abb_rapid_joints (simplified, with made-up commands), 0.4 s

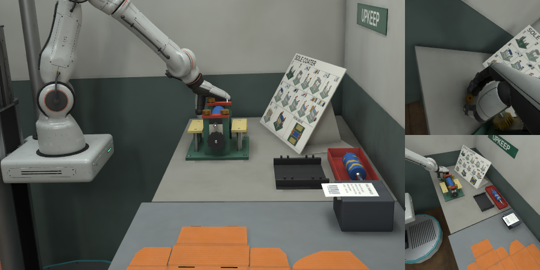R joints -20 11 125 46 17 -68, 546 245 26, 0 0 -100, 78 63 0, 35, tips 21 38 176, 34 95 178, 9 94 178, -14 57 94, -30 56 85. Torso joints 441. Base. Camera 669 -1569 532, -9 96 -28, 100 8 -5
MoveAbsJ [-20.2,10.7,124.6,45.6,16.5,-68.0], v10, fine, tool0;
g_MoveTo 35.1;
Set_thumb [21.0,38.1,176.4];
Set_index [33.8,94.8,177.9];
Set_middle [8.6,94.2,178.2];
Set_ring [-13.7,57.4,93.6];
Set_little [-30.4,55.6,84.6];
Set_torso [441.2];
Set_base [0.0,0.0,0.0];

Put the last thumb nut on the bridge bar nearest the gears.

MoveAbsJ [-20.2,11.1,124.8,47.8,16.0,-70.0], v30, fine, tool0;
g_MoveTo 34.3;
Set_thumb [21.4,38.8,176.5];
Set_index [33.7,94.4,177.9];
Set_middle [8.6,92.7,178.2];
Set_little [-30.2,55.6,84.8];
Set_base [-0.1,0.0,0.0];
